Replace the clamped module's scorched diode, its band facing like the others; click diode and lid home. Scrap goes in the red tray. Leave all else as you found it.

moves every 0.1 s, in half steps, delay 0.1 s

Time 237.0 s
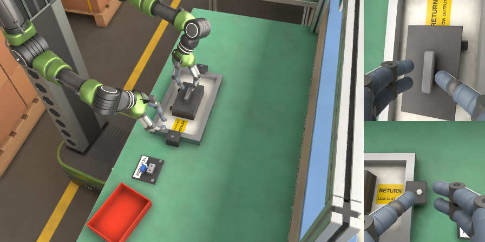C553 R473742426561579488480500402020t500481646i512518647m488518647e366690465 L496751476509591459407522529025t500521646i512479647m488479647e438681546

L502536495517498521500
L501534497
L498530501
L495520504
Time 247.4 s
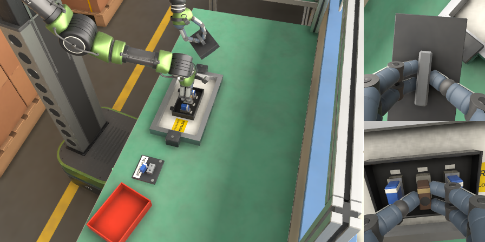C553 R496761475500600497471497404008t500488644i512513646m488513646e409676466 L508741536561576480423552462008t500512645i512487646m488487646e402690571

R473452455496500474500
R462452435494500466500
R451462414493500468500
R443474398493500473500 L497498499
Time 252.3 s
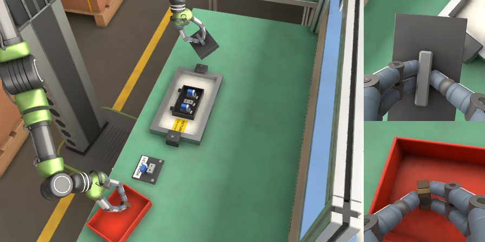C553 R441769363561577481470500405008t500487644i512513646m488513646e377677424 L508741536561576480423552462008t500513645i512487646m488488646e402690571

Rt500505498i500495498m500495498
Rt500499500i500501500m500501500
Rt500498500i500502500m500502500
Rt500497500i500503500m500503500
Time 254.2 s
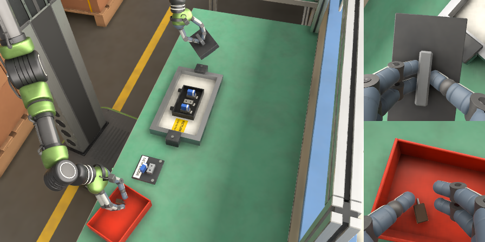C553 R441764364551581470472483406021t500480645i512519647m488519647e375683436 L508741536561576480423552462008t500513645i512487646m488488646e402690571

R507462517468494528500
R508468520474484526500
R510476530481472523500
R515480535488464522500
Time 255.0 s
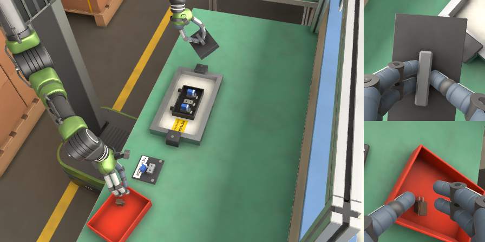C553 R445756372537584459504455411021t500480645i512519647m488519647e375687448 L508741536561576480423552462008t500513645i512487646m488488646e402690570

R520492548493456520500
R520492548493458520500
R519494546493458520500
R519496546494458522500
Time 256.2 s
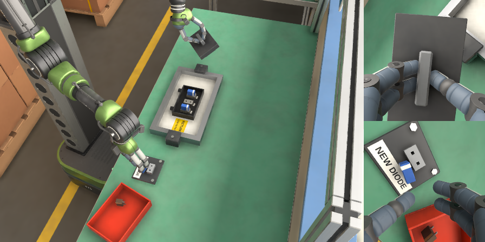C553 R454758393526595483576469443021t500480645i512519647m488519647e387683447 L508741536561576480423552462008t500513645i512487646m488488646e402690571

R509512522506476515500
hold
hold
R499498503
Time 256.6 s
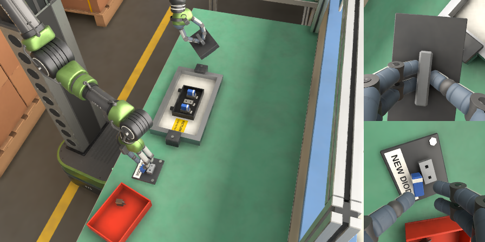C553 R456760398519598490586479454021t500480645i512519647m488519647e393681445 L508741536561577480423552462008t500513645i512487646m488488646e402690571

hold
hold
R500510500507500512500
R501520502512500523500
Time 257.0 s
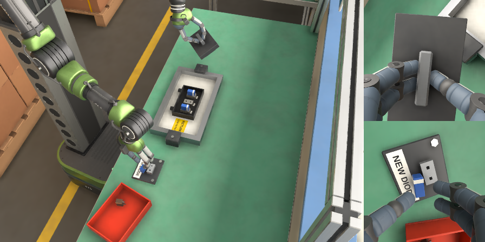C553 R456760398519598490587479454021t500480645i512519647m488519647e393681445 L508741536561576480423552462008t500513645i512487646m488488646e402690571

R501526502513500527500
R499526503511500521500
R497526503508500514500 Lt500480491i500520490
R496522502
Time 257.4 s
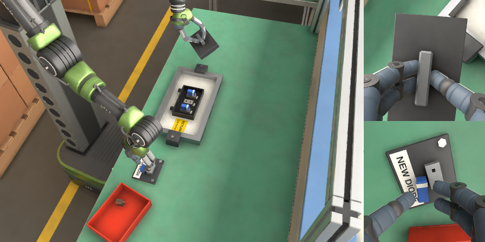C553 R456765398506600497588493454021t500480645i512519647m488519647e404673438 L508741536561577480423552462008t500513645i512487646m488488646e402690571

R494516502
hold
hold
hold
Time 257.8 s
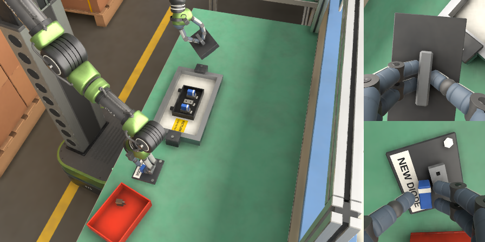C553 R456768398503600499588497453021t500480645i512519647m488519647e408669435 L508741536561576480423552462008t500513645i512488646m488488646e402690571

hold
Rt500503500i500496500m500496500
Rt500504500i500495500m500495500
hold
Rt500504500i500495500m500495500
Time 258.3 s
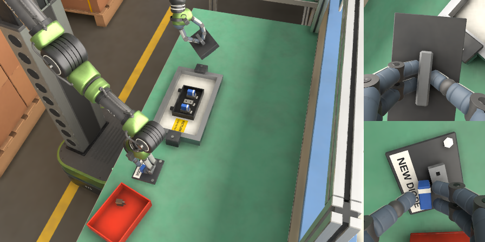C553 R456768398503600499588497453017t500482645i512516647m488516647e408669435 L508741536561577480423552462008t500513645i512488646m488488646e402690571

Rt500504500i500495500m500495500
Rt500499500i500495500m500495500
Rt500504498i500497498m500497498
R499498503t500513494i500490495m500490495
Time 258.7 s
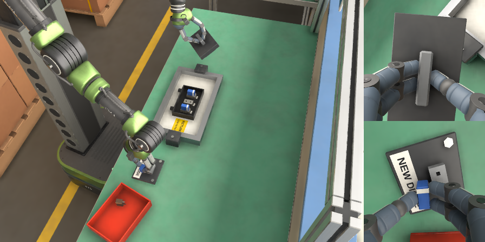C553 R456768398503600499588497453011t500484646i512513647m488513647e408669435 L508741536561576480423552462008t500513645i512488646m488488646e402690571

Rt500523489i500485493m500485493
Rt500523488i500483492m500483492
Rt500522489
Rt500521490
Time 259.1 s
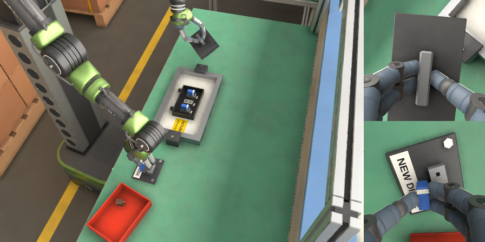C553 R456768398503600499588497453008t500486644i512512646m488512646e409669435 L508741536561577480423552462008t500513645i512488646m488488646e402690571

Rt500520490
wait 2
R499484503499502498500
R500468504498504496500
R502458516492510486500
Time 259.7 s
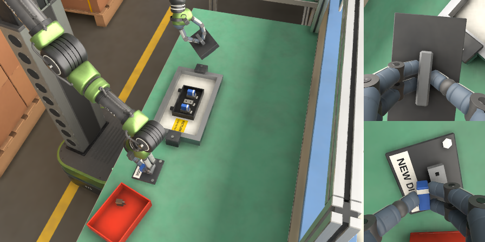C553 R456767398504600499588496453008t500487644i512512646m488512646e408669435 L508741536561577480423552462008t500513645i512488646m488488646e402690571

R507454527487516475500
R510452539484522466500
R512452545482524462500
R514456548485524463500
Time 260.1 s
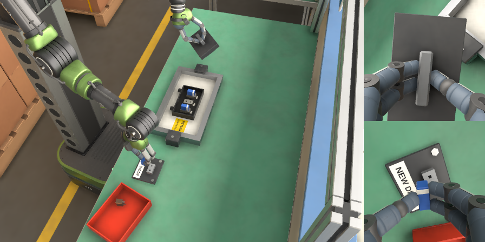C553 R458760402516598491582481446008t500487644i512512646m488512646e396679444 L508741536561576480423552462008t500513645i512488646m488488646e402690571

R520462552490526465500
R528468562500530470500
R535476574511534474500
R540482585519538479500
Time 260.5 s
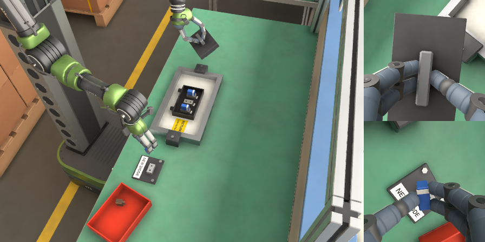C553 R462754411532593482567464435008t500487644i512512646m488512646e384686454 L508741536561576480423552462008t500513645i512488646m488488646e402690571

R545486592524538479500
R545488594525540481500
R544490596525540481500
R544492596525540481500
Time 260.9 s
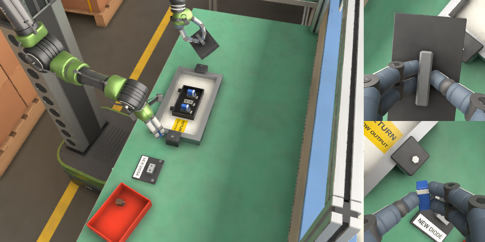C553 R470752425539591485547467418008t500487644i512512646m488512646e380687459 L508741536561577480423552462008t500513645i512488646m488488646e402690570

R544492595525538481500
R543494588523538493500
R542496585519538505500
R542498580518540516500
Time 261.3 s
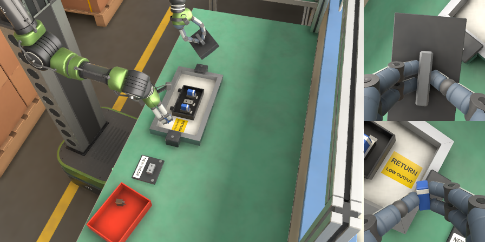C553 R478751441542590488525475406008t500487644i512512646m488512646e378688462 L508741536561576480423552462008t500513645i512488646m488488646e402690571

R541500578516540522500
R540504576517540525500
R540502576517540525500
R540504576517540525500
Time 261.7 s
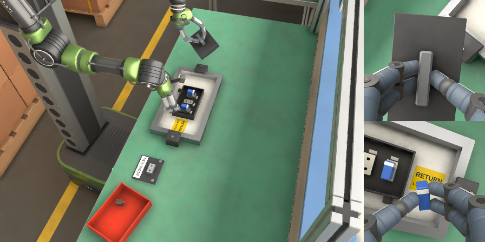C553 R484751453528595488505486401008t500487644i512512646m488512646e385687463 L508741536561577480423552462008t500513645i512488646m488488646e402690570

R538504577515540526500
R537504573515538526500
R535506568514538524500
R530508557514534522500
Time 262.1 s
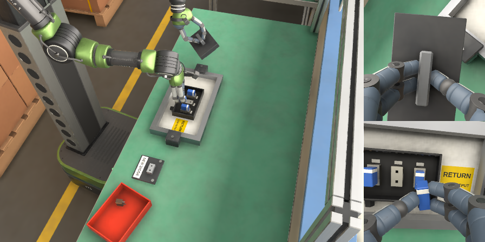C553 R491752466511599492485494401008t500487644i512512646m488512646e396683464 L508741536561576480423552462008t500513645i512488646m488488646e402690571

R526514548511528517500
R519522535509518511500
R510530524
R504536514
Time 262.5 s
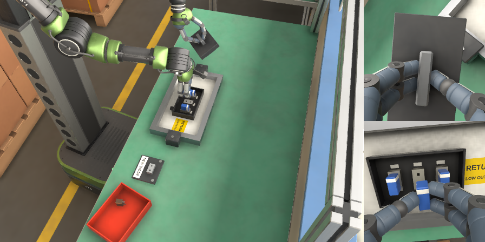C553 R495755473500600497471497404008t500487644i512512646m488512646e405678465 L508741536561577480423552462008t500513645i512488646m488488646e402690571

R500536506t500519491i500482491m500482491
R498526501
hold
R497504499499500498500
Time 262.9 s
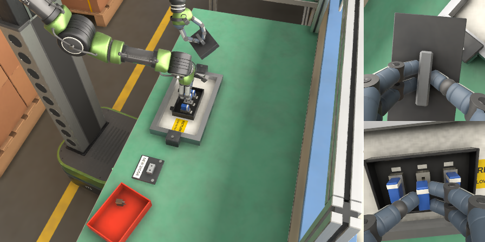C553 R495761475499600498470498405008t500486644i512512646m488511646e409676466 L508741536561576480423552462008t500513645i512488646m488488646e402690571

hold
hold
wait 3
R497498497
hold
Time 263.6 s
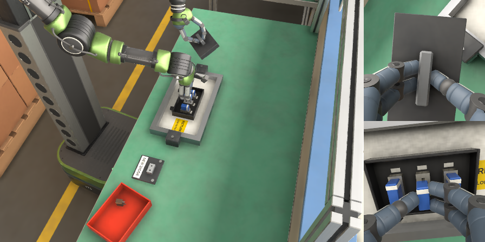C553 R496761475500600497470497405008t500486644i512512646m488511646e409677466 L508741536561576480423552462008t500513645i512488646m488488646e402690571

hold
hold
hold
R498504501494498502500
R500510500490498502500
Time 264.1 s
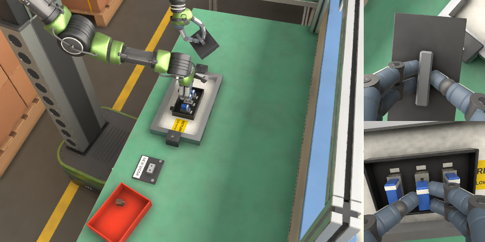C553 R495761474500600497470497405008t500486644i512512646m488511646e408677466 L508741536561576480423552462008t500513645i512488646m488488646e402690571

R501512502
R500512500
R498510501498500501500
R496510500
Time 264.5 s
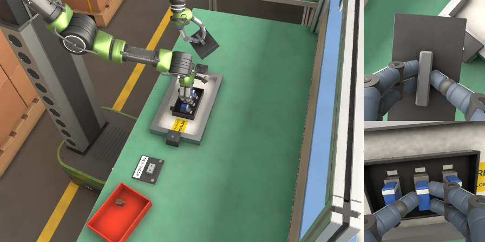C553 R496763474499600493471493405008t500486644i512512646m488511646e410676466 L508741536561577480423552462008t500513645i512488646m488488646e402690571

R496510500 Lt500479490i500519491
R496512500
R496512500
R496512500
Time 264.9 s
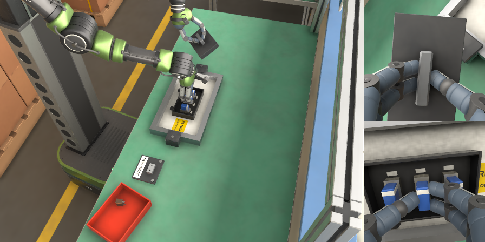C553 R496764474499600493471493405008t500487644i512512646m488511645e411675466 L508741536561576480423552462008t500513645i512488646m488488646e402690571

hold
hold
hold
R496514500
R494520500
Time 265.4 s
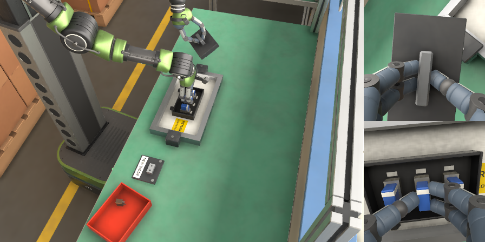C553 R496764474499600493471493405008t500487644i512512646m488512645e412675466 L508741536561576480423552462008t500513645i512488646m488488646e402690570

R494526500
R494530500
R491532499t500520490i500483493m500483493
R493532499
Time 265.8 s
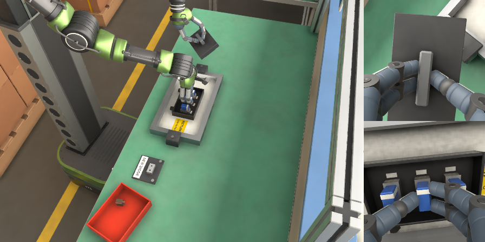C553 R496766475499600493471493405008t500487643i512512645m488512645e413674466 L508741536561576480423552462008t500513645i512488646m488488646e403690570

R493530499
R493528499
R493520499
R495510498
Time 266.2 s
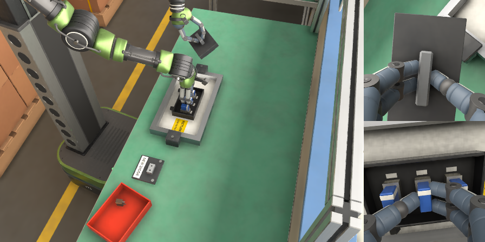C553 R496766475499600493471493405008t500488642i512513645m488513645e414673466 L507741536561576480423552462008t500513645i512488646m488488646e403690570

R494502496
R495496498
R495496498
R495496498
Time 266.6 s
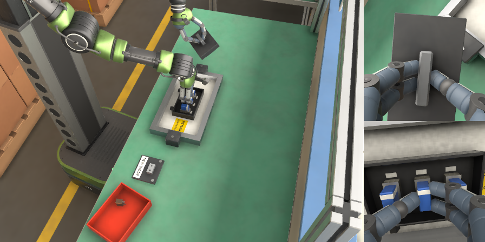C553 R496766475498600493471493405008t500487643i512512645m488512645e413674466 L508741536561577480423551462008t500513645i512488646m488488646e403690570

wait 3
Rt500516493i500487495m500487495
Rt500505498i500495499m500496499
Rt500499500i500501500m500501500
Rt500499500
hold
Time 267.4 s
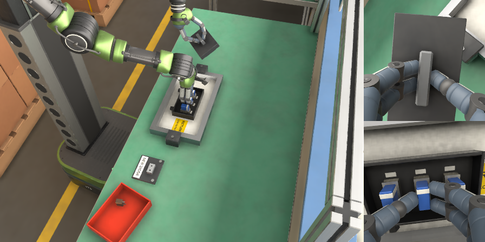C553 R496766474499600493471493405011t500485644i512513646m488513646e412675466 L508741536561576480423552462008t500513645i512488646m488488646e402690571

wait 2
R497484499
R497468497499500498500t500502499
R493452488500500489500
R487444473500500480500
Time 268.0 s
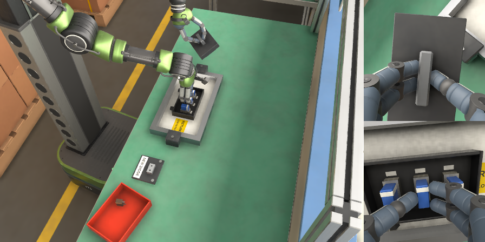C553 R496764474499600493471493405012t500484644i512513646m488513646e411675466 L508741536561577480423551462008t500513645i512488646m488488646e402690571

R478442457501498467500t500500501i500503500m500502500
R469442441500498459500t500498502m500503501 L497498497500502500500
R457446423498498458500t500497502i500503501 L494500481501506502500
R446452406494496459500m500503501 L490502461502514506500
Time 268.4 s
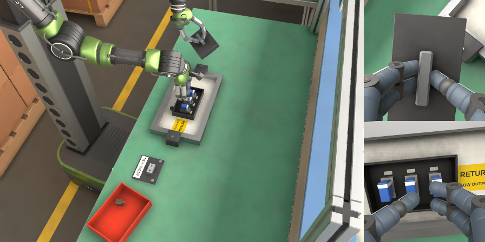C553 R494755469514599493471498404013t500485644i512515646m488515646e396683465 L508741536561577480423551462008t500513645i512488646m488488646e402690571

R434460393491496463500t500498501 L484506431502524510500
R428466385489494463500i500501500 L481508408504532514500
R424470380488494462500 L478510390503538518500
R424470380488494462500t500499500 L477510382503540518500
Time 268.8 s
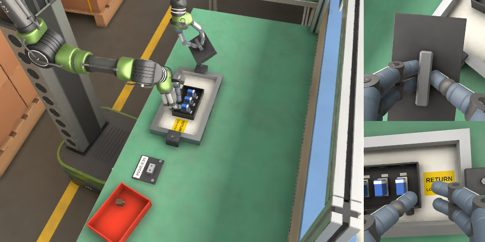C553 R485748452535593490473501404017t500483645i512517647m488517647e377688464 L506742527555579474417548472008t500513645i512488646m488488646e407690570

R426470384489496463500 L476510380503542518500
R429472391490496465500 L476510380503542518500
R441478410490496472500 L476510380503542518500
R455484434493498479500 L476510380503542518500
